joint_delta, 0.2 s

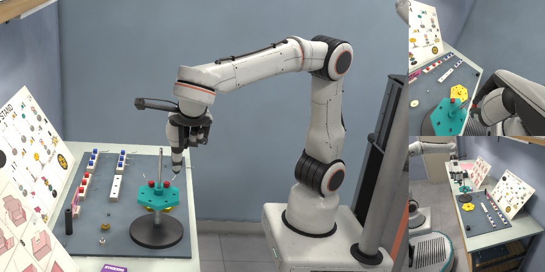R joints -32 6 94 -79 128 77, 491 117 208, 1 -4 -100, -3 -100 4, 0, tips 21 51 176, 23 81 178, 9 64 89, -15 61 80, -31 59 72. Torso joints 334. Base. Camera 543 1111 721, -11 -91 -40, -99 8 9

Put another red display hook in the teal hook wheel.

R485528495524484533501t501509497i501491497m500500500r500500500l501499500 B500500500
